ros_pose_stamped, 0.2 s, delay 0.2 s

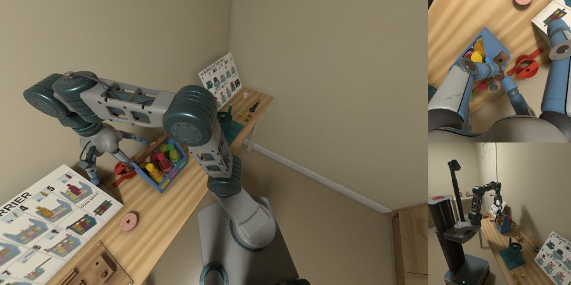R 332 424 290, 0 0 -100, 69 72 0, 11, tips 0 -14 157, 97 0 156, 0 16 157, -100 0 155. Base. Camera 13 149 733, 59 -11 -80, -19 -98 0
pose: {position: {x: 0.3321, y: 0.4244, z: 0.2895}, orientation: {x: 0.373, y: 0.928, z: 0.001, w: 0.000}}
gripper: {position: 0.0111}
thumb: {thumb_x: 0.0000, thumb_y: -0.0141, thumb_z: 0.1574}
index: {index_x: 0.0972, index_y: 0.0000, index_z: 0.1557}
middle: {middle_x: 0.0000, middle_y: 0.0161, middle_z: 0.1573}
ring: {ring_x: -0.0997, ring_y: 0.0000, ring_z: 0.1553}
base: {forward: 0.0000, left: 0.0000, turn_left: 0.000}

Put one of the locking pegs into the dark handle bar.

pose: {position: {x: 0.3323, y: 0.4270, z: 0.2770}, orientation: {x: 0.373, y: 0.928, z: 0.001, w: 0.000}}
gripper: {position: 0.0000}
thumb: {thumb_x: 0.0000, thumb_y: -0.0078, thumb_z: 0.1547}
index: {index_x: 0.0973, index_y: 0.0000, index_z: 0.1556}
middle: {middle_x: 0.0000, middle_y: 0.0066, middle_z: 0.1526}
ring: {ring_x: -0.0996, ring_y: 0.0000, ring_z: 0.1554}
